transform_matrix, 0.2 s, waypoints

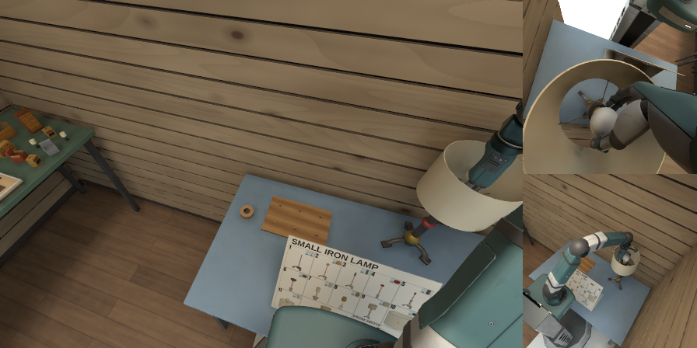R 585 -226 1170, 52 -31 -80, -69 40 -60, 64, tips 15 7 125, 24 86 126, 7 86 125. Base. Camera 12 197 1693, 60 20 -78, 32 -95 0
matrix: -0.508 -0.686 0.521 0.585 -0.861 0.405 -0.307 -0.226 -0.001 -0.605 -0.796 1.170; gripper: 0.064; thumb: 0.015 0.007 0.125; index: 0.024 0.086 0.126; middle: 0.007 0.086 0.125
base: 0.000 0.000 0.000

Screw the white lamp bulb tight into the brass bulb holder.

matrix: -0.510 -0.685 0.520 0.585 -0.860 0.407 -0.308 -0.226 -0.001 -0.605 -0.797 1.170; gripper: 0.055; thumb: 0.015 0.012 0.125; index: 0.024 0.082 0.126; middle: 0.007 0.081 0.125
